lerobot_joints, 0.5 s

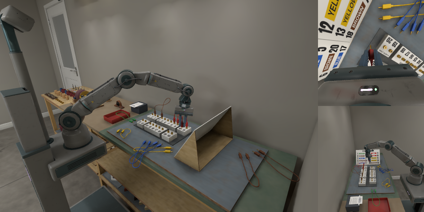R joints 36 53 -4 58 0 76 -75, 554 -407 126, -13 3 -99, -58 81 10, 16. Torso joints 489. Base. Camera -227 -967 629, 67 65 -36, 68 -73 -4
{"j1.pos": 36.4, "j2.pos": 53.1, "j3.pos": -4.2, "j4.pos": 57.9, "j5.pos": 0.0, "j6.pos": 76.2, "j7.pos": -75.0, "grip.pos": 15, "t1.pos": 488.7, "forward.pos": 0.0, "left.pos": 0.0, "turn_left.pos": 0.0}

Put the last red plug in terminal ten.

{"j1.pos": 44.6, "j2.pos": 51.5, "j3.pos": 5.6, "j4.pos": 55.5, "j5.pos": 14.9, "j6.pos": 78.0, "j7.pos": -78.5, "grip.pos": 0, "t1.pos": 488.8, "forward.pos": 0.0, "left.pos": 0.0, "turn_left.pos": 0.0}
